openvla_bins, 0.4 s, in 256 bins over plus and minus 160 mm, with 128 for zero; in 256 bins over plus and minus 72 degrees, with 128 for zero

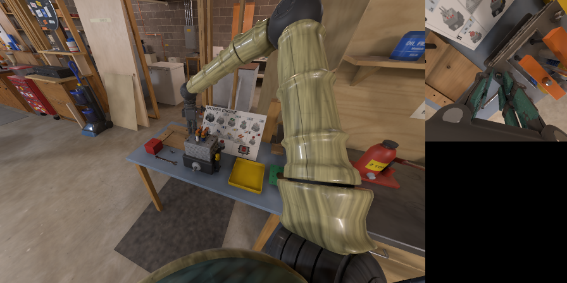R -119 -70 850, 0 79 61, 6 61 -79, 21. Base. Head -32 38. Camera 683, 0 -79 -62

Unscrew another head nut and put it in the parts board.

133 121 135 129 200 184 49 128 128 128 128 128
